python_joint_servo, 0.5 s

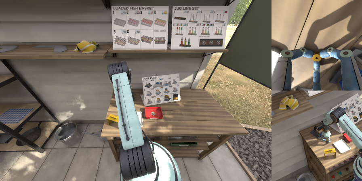R joints 79 48 95 15 36 -1, 64 -532 -1, 0 0 -100, 0 -100 0, 19, tips 0 -18 132, 15 8 132, -15 9 132. Torso joints 256. Base. Head -90 38. Camera -26 123 718, 0 -79 -61, -100 0 0
arm.servo_j([1.384, 0.845, 1.659, 0.262, 0.627, -0.022])
arm.gripper.move(0.019)
arm.move_thumb(0.000, -0.018, 0.132)
arm.move_index(0.015, 0.008, 0.132)
arm.move_middle(-0.015, 0.009, 0.132)
torso.move(0.256)
base.move(0.000, 0.000, 0.000)
head.move(-1.567, 0.655)

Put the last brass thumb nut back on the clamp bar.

arm.servo_j([1.391, 0.797, 1.666, 0.249, 0.668, -0.011])
arm.gripper.move(0.004)
arm.move_thumb(0.000, -0.015, 0.130)
arm.move_index(0.009, 0.005, 0.128)
arm.move_middle(-0.009, 0.005, 0.128)
